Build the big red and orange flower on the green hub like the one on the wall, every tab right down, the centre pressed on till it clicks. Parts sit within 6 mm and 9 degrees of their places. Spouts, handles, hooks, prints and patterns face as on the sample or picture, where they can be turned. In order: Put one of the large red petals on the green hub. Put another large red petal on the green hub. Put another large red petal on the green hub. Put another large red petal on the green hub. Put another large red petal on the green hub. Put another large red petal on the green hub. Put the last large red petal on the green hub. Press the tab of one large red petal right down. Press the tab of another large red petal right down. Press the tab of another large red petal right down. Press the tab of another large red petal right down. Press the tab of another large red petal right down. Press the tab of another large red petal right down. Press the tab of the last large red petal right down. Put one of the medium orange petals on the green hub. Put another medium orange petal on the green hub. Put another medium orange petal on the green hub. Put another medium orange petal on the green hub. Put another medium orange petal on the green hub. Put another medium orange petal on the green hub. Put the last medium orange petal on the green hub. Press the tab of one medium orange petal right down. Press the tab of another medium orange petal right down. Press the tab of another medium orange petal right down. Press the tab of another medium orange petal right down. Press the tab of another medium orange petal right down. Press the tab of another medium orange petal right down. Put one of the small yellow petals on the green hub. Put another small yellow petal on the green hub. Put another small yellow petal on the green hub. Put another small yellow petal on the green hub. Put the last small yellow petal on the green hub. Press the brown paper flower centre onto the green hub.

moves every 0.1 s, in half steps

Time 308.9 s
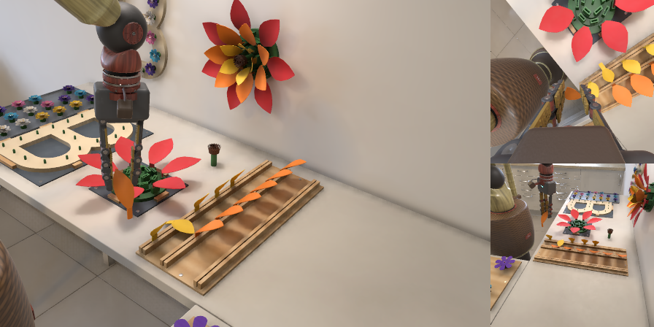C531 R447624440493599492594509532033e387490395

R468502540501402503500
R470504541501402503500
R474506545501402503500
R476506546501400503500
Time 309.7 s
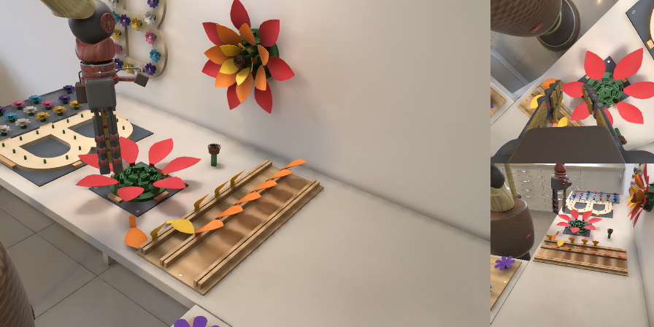C531 R435629464506599490466512593042e387492404

R484512548500416500500
R486512540501430503500
R491516524501450503500
R497516512502474501500
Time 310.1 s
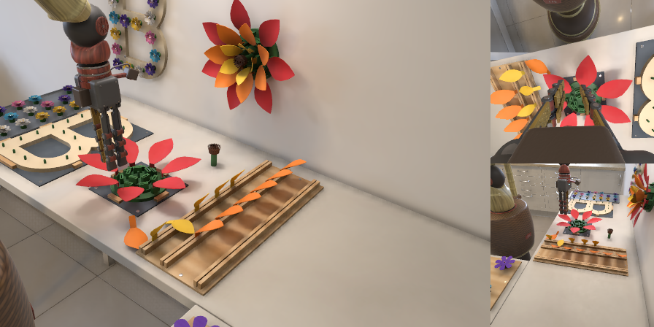C531 R433633472509599493427511568034e388493409

hold
hold
hold
R505498489500516500466
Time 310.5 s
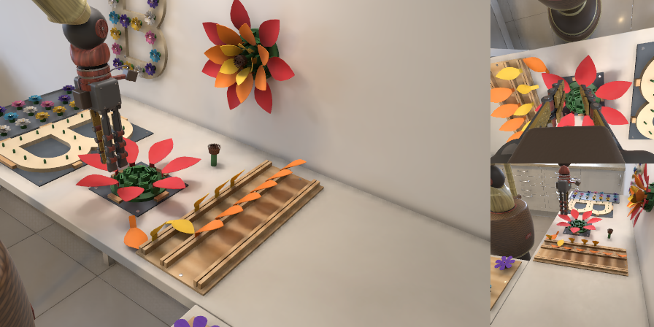C531 R433634472509599494426511567034e388493410

R511498477502536501500
R519498465503558504500
R525496457505574504500
R528496451504584502500
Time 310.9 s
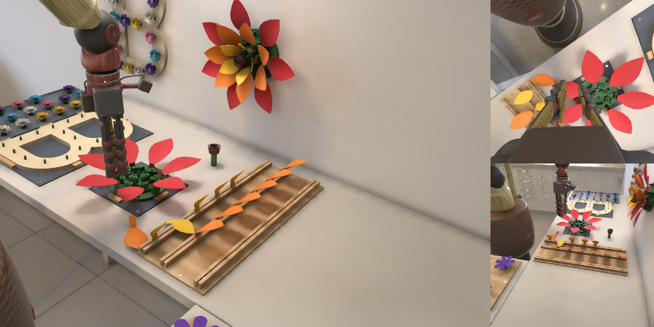C531 R437634466504600493459508591025e390493407

R528496449504588502500
R528498449504590500500
R529500447504590500500
R529506447504590500500
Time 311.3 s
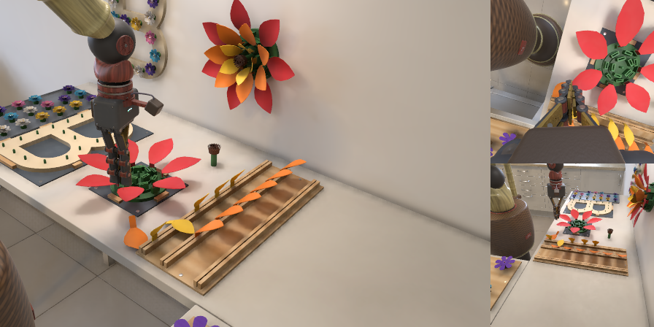C531 R444634454499600496533504594000e391493403

R529514447504590497500
R528526449504588497500
R527538453504584497500
R522544459502572496500
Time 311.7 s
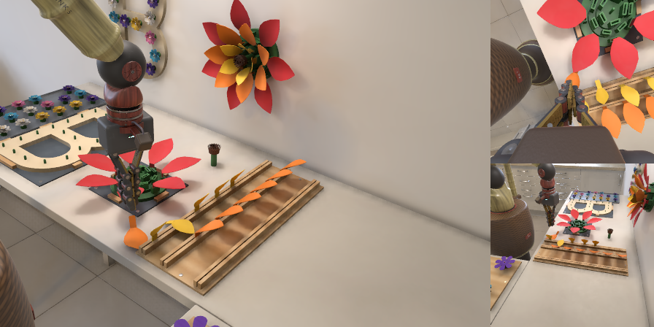C531 R450641444499600500584501555000e395494401

R518544467502556496500
R509538480501534498500
R502530490499514497500
R500516496
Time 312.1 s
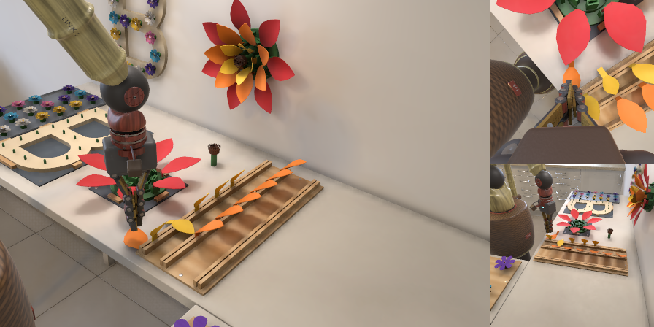C531 R452650440500600500594500535000e400497403

R499504497
R500498500500500500500
hold
hold
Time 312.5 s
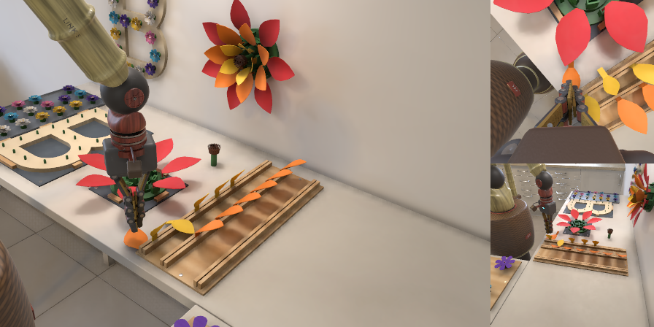C531 R452650440500600500594500535000e401498403

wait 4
R500498496
hold
hold
hold
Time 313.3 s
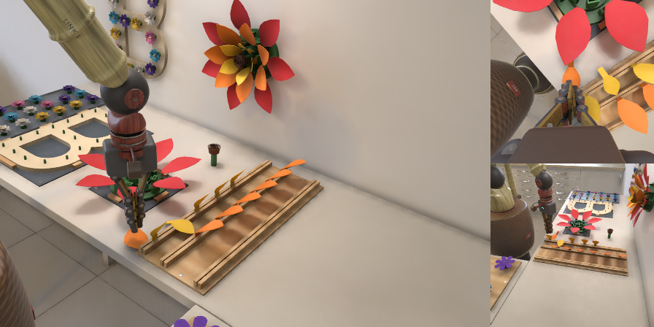C531 R452650440500600500594500535000e401498403

R499512497
R499528497
R496534498
R498528499
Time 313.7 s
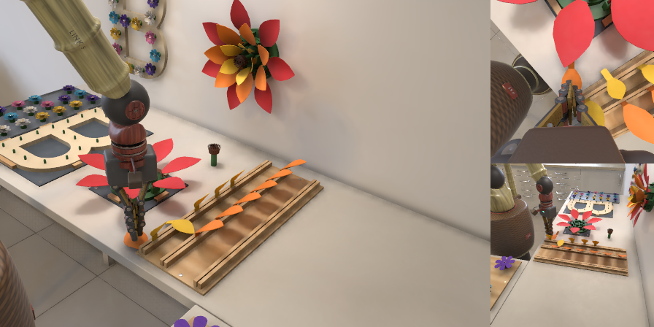C531 R452656440500600499594500535000e404500406

R499516497
R499508497
R499504497
R498502499
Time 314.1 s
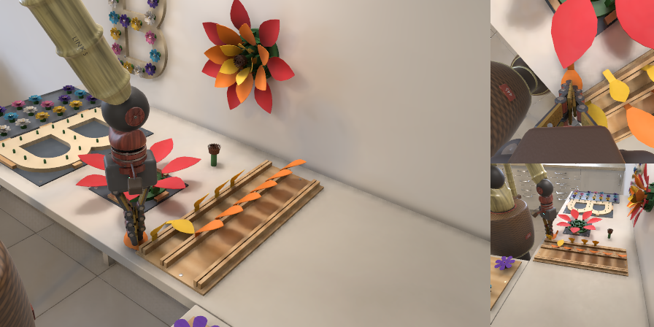C531 R452658440500600500594500535000e406501407

R499502497
R499504497
hold
hold
R494502499502482501500
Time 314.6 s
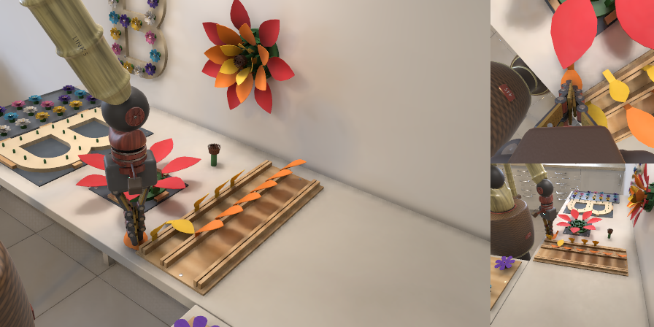C531 R452659440500600499594500535000e406502407

R488500501502466501500
R486500502500460500500
R483500503500458500500
R483500503500458500500
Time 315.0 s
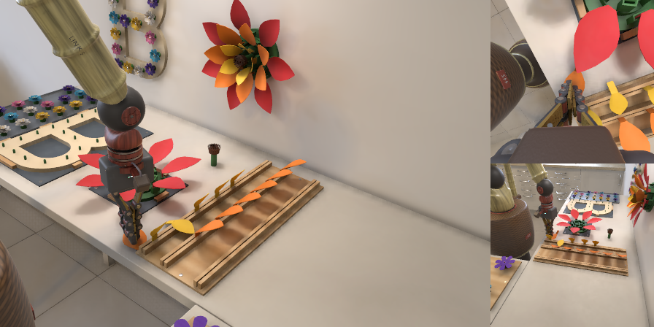C531 R450659441500600499583500556000e405501407

R484500501500458500500
R486500502500460500500
R486500502500464500500
R490498502502478501500
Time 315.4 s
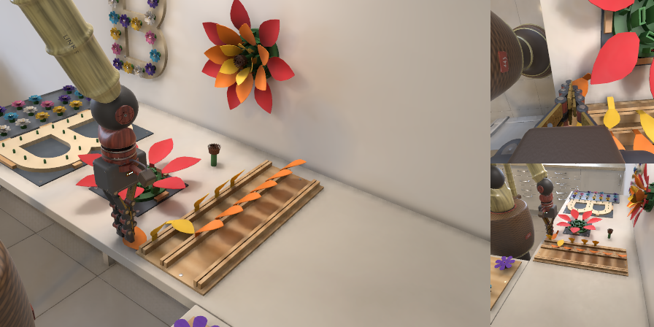C531 R447659442501600500562500579000e403501407

R496498500502492501500
hold
hold
R495478496498500499522
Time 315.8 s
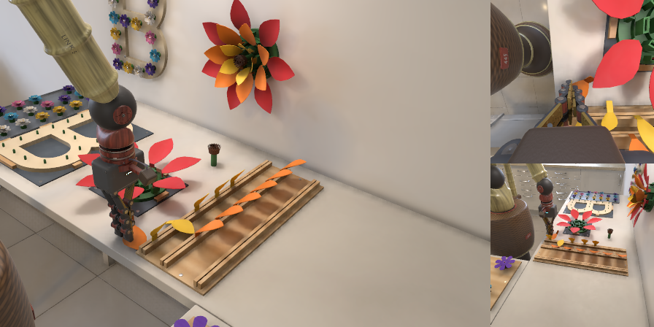C531 R446659442500600500556500583000e403501407

R486458491495500496500
R464458483489500486500
R445470476482500478500
R441482481480498473500
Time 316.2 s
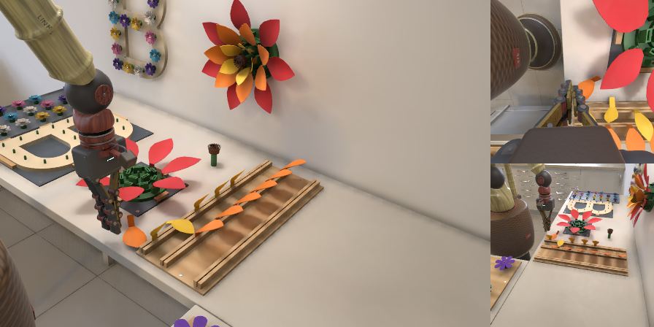C531 R441652439508600494556501583000e391496402

R449488491478498472500
R457494502478500472500
R466496511478502472500
R474496518480502473500
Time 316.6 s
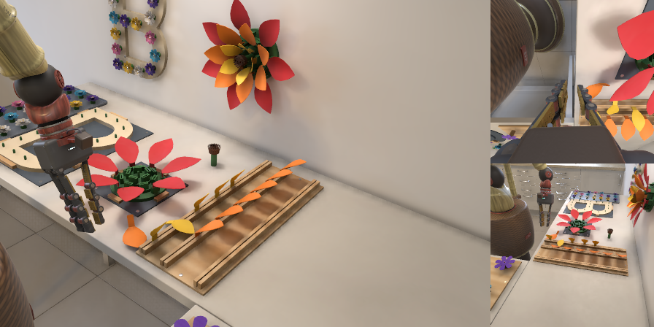C531 R429650439532591475556503583022e383500404

R477496529480500473500
R484498539480500473500
R491498547480500473500
R499498548482500476500
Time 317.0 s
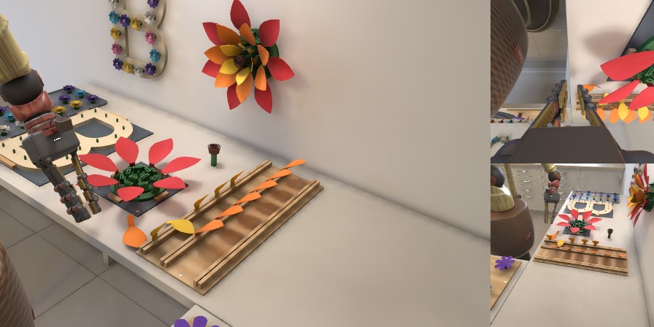C531 R426650448551577462557504582022e380507421

R504500544485500480500
R512506526491500487500
R516510508495498491500
R512506497
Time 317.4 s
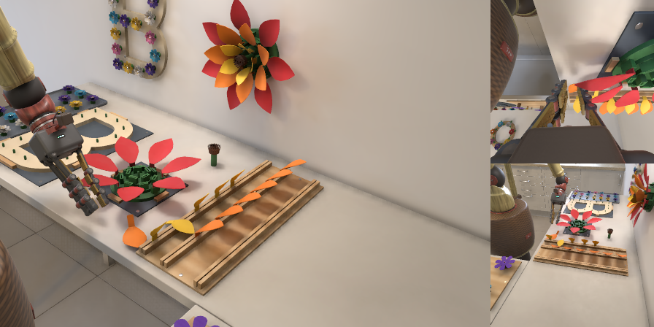C531 R428651455559567455557504582022e380514433

R504502495
R501498498500500500500
hold
hold
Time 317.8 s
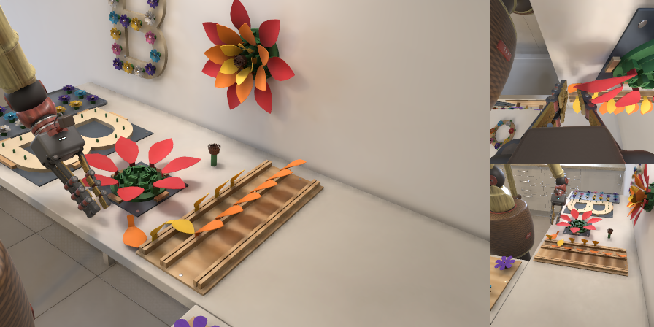C531 R429652455560567455557504582022e380515434

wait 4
R499498497
hold
hold
hold
R505486494505504504478e506492483
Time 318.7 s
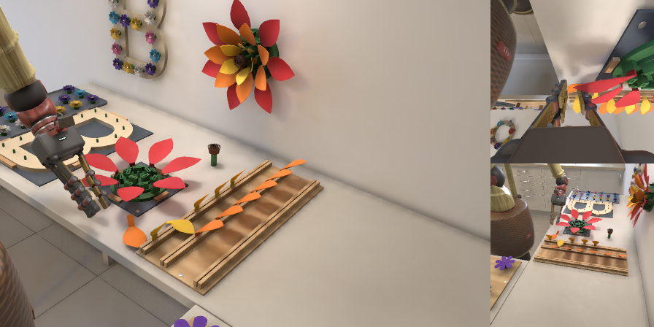C531 R429652455560567455557504582022e380515434

R513476491508510511500e512478466
R521464483515516516500e520468449
R525458479517520519500
R527458480521522521500
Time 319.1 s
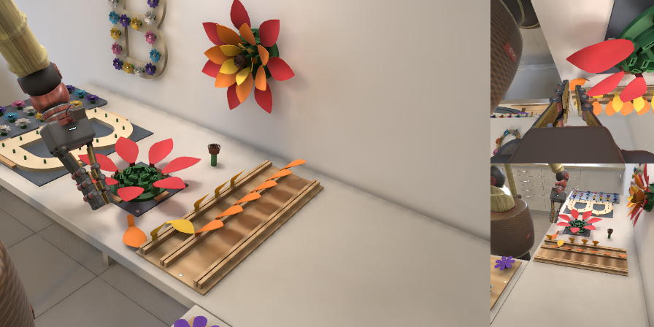C531 R433645452547577457565503576009e384508422

R529464481523524522500
R529472481523526522500
R530482479524524520500
R532492480525524518500
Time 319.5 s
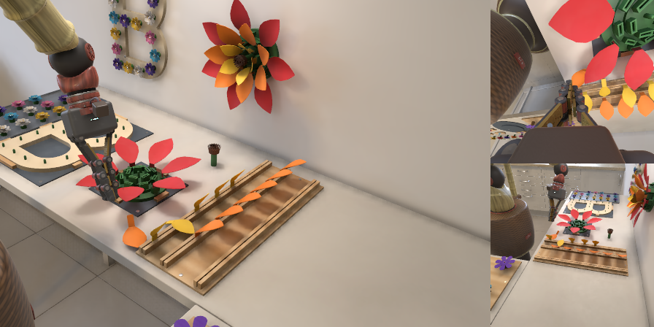C531 R439640448525590465577502563000e387501410

R530500479525524516500
R530510479526524515500
R530516479529524514500
R530526479529524514500
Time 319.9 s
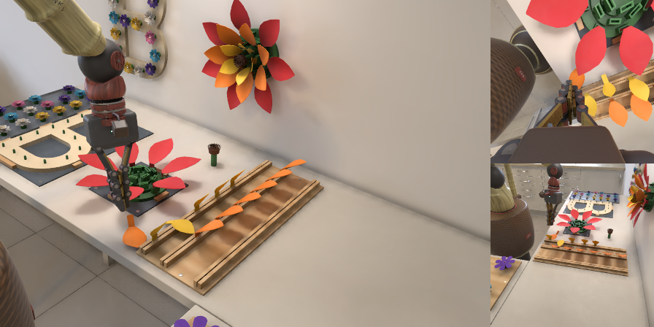C531 R445642445510597479586501550000e391499403

R529534481526524510500
R524542482523520508500
R518546486518514504500
R509542491
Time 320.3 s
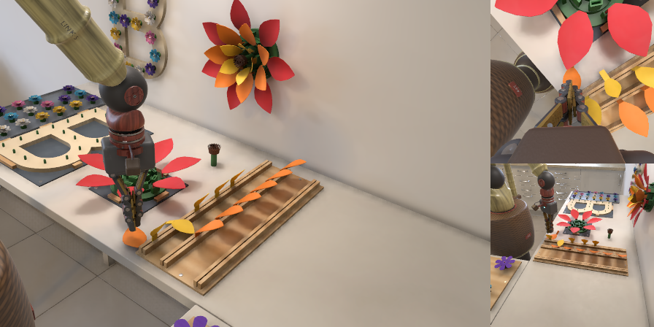C531 R451650441500600497594501535000e399502402

R500532496503502499500
R496522498
R498512499
R500506500
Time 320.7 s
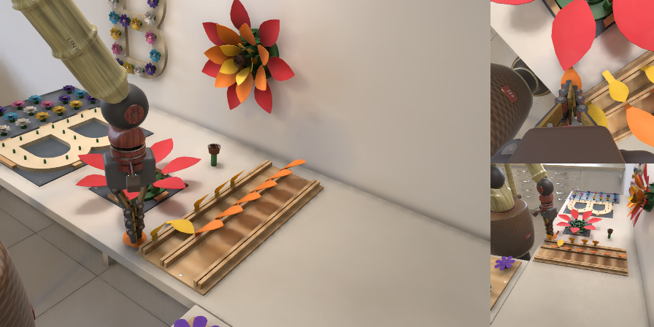C531 R451658441500600500594500534000e402504404

R501506498
R499506497
hold
R499504497
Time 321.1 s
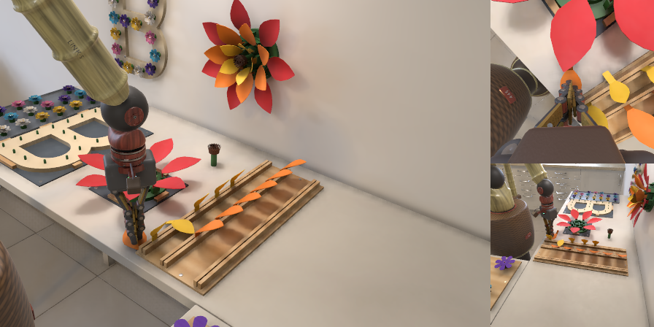C531 R451659441500600500594500534000e402505405

hold
R499506497
hold
hold
hold
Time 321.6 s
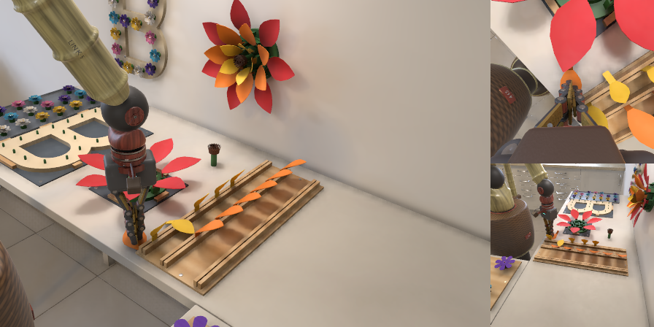C531 R451659441500600499594500534000e403505405

hold
R494504499502486501500
R489504499502472501500
R487504500500468500500
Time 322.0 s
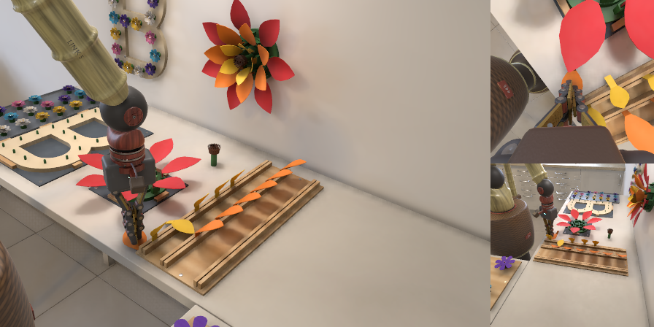C531 R451659441500600499589500545000e402505405

R484504501500468500500
R483504503502466501500
R484504501502466501500
R485504499501466503500
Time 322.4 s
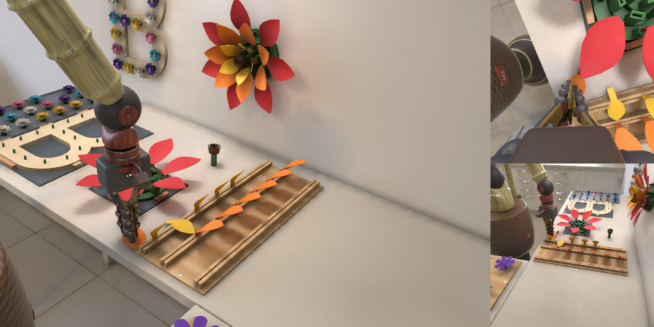C531 R448659442501600500575499566000e401504405

R483504499499466502500
R482502500500468500500
R484502501500472500500
R490502498499482502500
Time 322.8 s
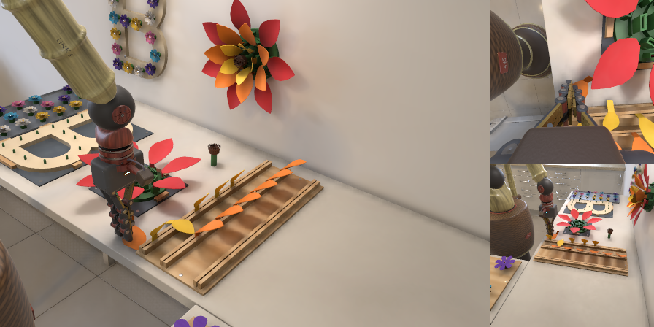C531 R445659443501600500559500581000e399504405

hold
hold
R503486495502500501540
R506472492
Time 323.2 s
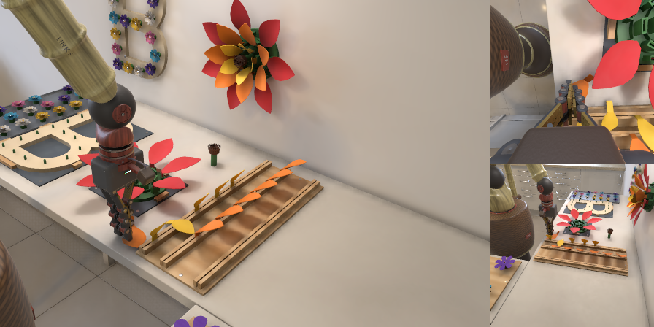C531 R446659442500600500558500582000e399503405

R507464494502508505500
R505466498503516512500
R505478503507524519500
R504488506509530522500
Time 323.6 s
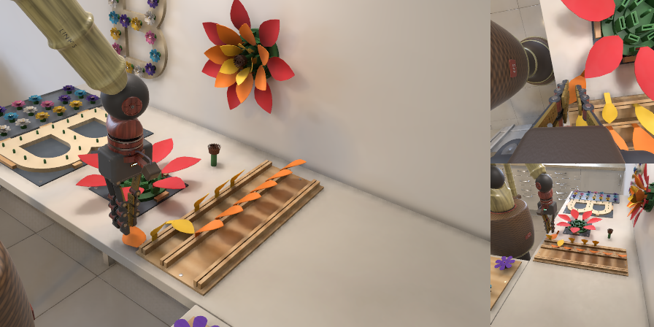C531 R447652443490599505569503573018e400501402

R500494509514534522500e526514497
R498496510514534522500
R498496510517534521500
R499496511517534519500
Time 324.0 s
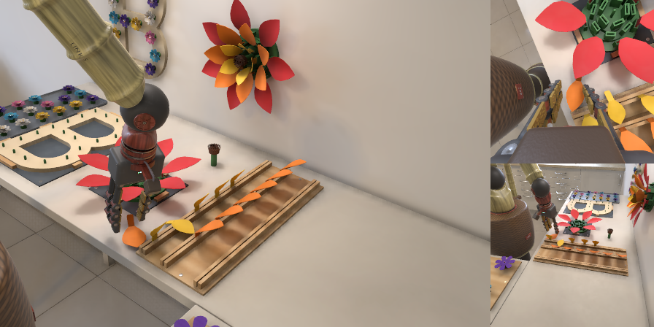C531 R447652445479596518583508556046e405504401

R498500508516532517500
R498500508516526514500
R500498504511516510500
hold
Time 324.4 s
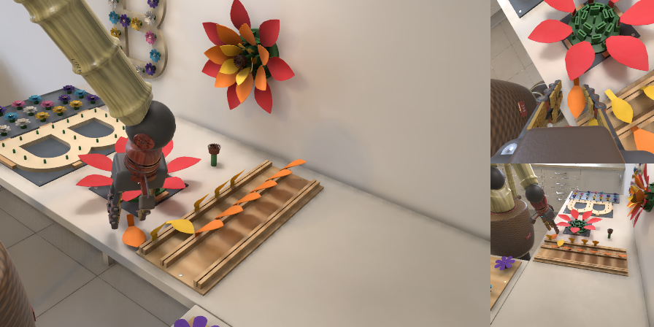C531 R447652447473591533591513540046e408506399

R498498499500502500500
hold
R498496499
hold
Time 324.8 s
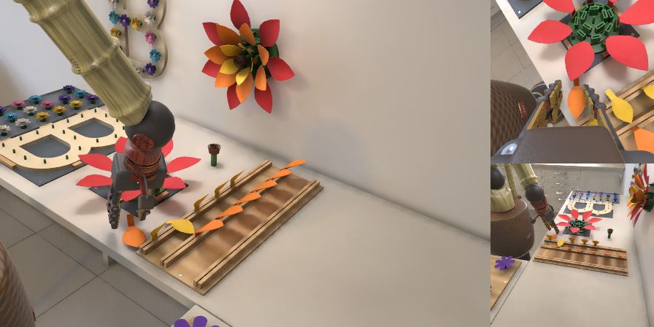C531 R447652447474591532591513539046e408506399

hold
hold
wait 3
R496504505500504500500
R490510511500508500500
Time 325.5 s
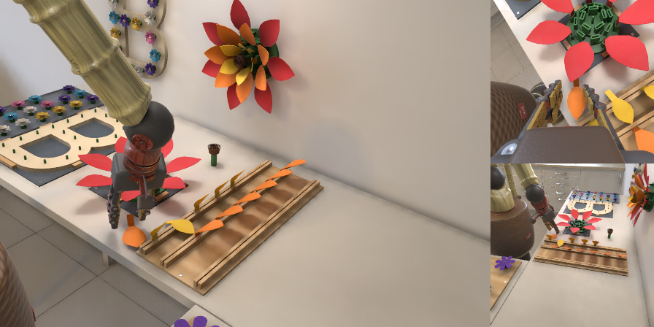C531 R447652448474591533592513538046e408506399

R490514513500508500500
R491514509501506498500
R490514506503502499500
R488512503502496501500
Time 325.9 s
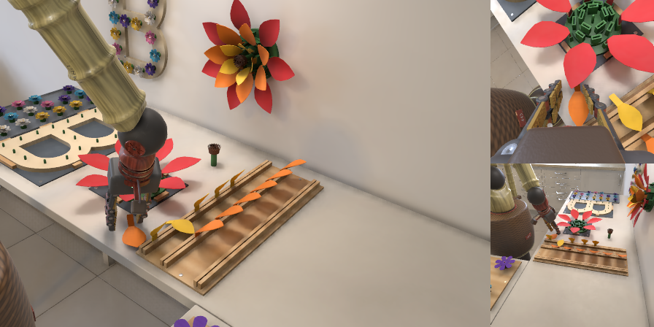C531 R444657451475591534593512535046e408507400

R486506496500484500500
R486500491500472500500
R488498488500466500500
R488498488500464500500
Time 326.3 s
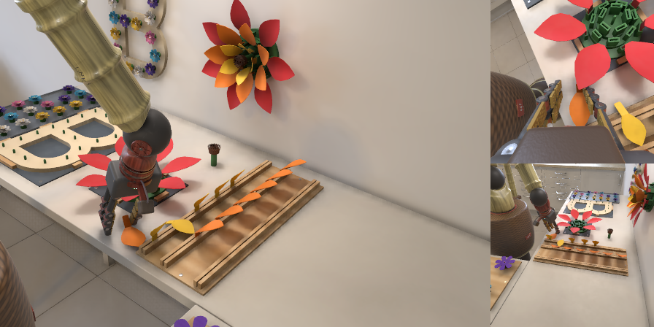C531 R442657449469591528584512554046e410509402

R489498486500462500500
R491496487500462500500
R491496487500462500500
R493498486500462500500
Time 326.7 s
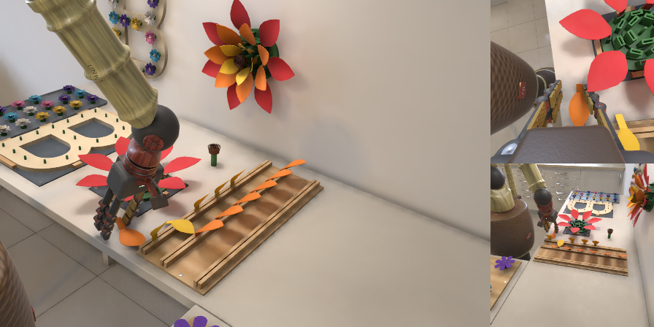C531 R440657446462591518565512575046e412510404

R496498485500466500500
R495498487500470500500
R495498491500480500500
hold
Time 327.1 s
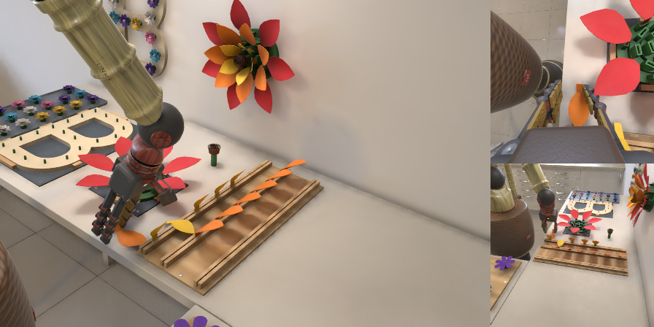C531 R439658444459591511549512586046e413510406

hold
hold
hold
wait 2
R505482489500500500478
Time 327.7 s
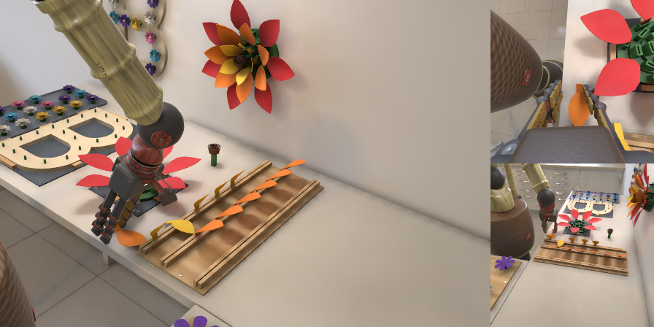C531 R439657444459591511549512586046e414510406

R509468480499500497500
R500468480498500490500
R489476486495500482500
R486484498492500474500
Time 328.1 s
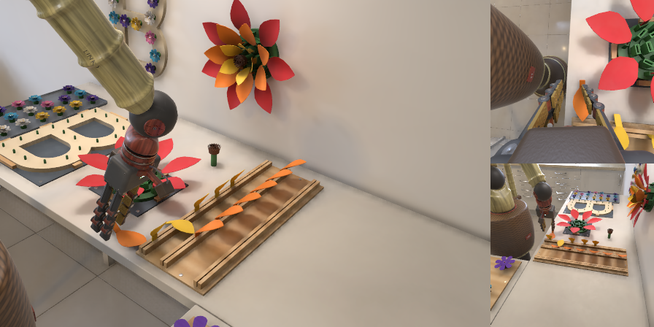C531 R440653441464593510550511586042e406505402

R487490509490498469500
R487494514490498469500
R489496515491500467500
R491496514491500467500
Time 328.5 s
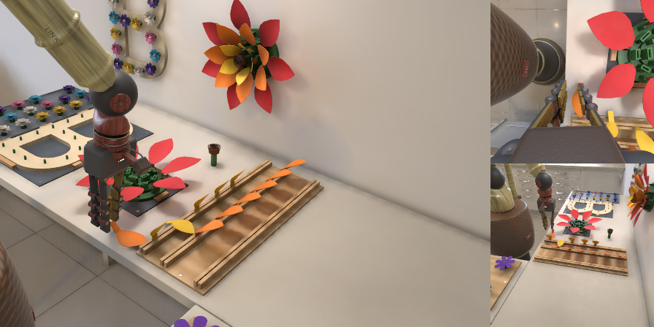C531 R437651443486599503551505586024e394501400

R490496511489500468500
R490498511485500471500
R492500512485500471500
R495500511485500471500
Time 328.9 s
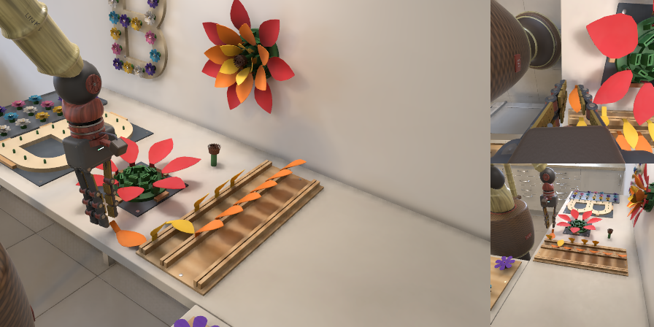C531 R435651446513599491551501586024e387501401

R494500508483500470500
R494500508482500472500
R495500511482502472500
R495500511483502470500
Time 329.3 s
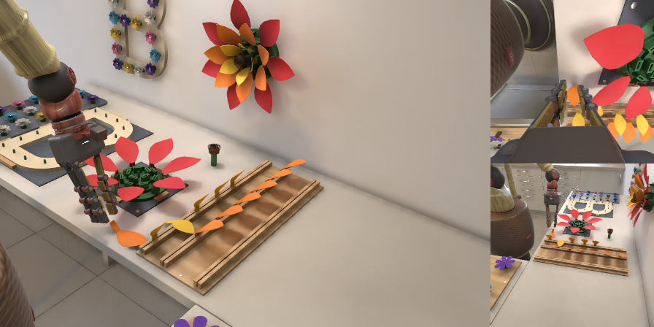C531 R434652449532593480551501586024e384506407

R494502508483500470500
R494500508483500470500
R494500508484500473500
R494500508487500476500
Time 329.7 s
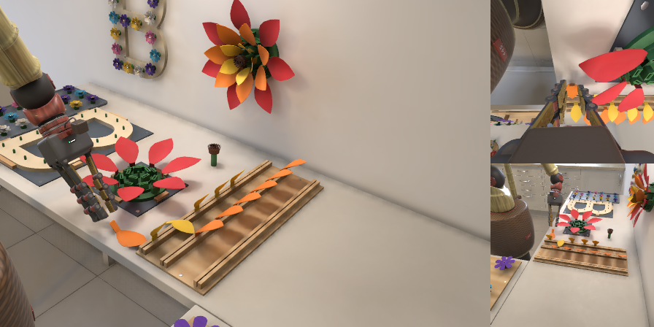C531 R433652451552579468552501585024e381512417

R496500505488500479500
R499498502493500488500
R501498498498500495500
hold
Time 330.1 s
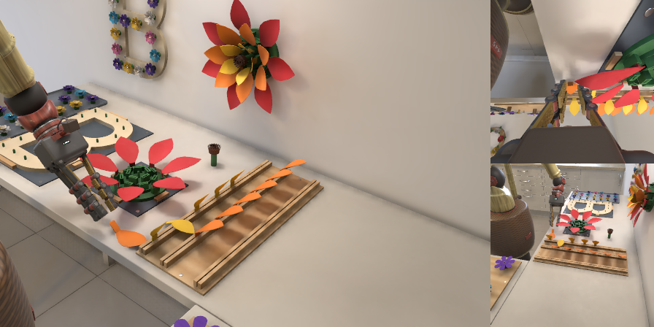C531 R432652453562569462552500585024e380516424

hold
hold
hold
hold
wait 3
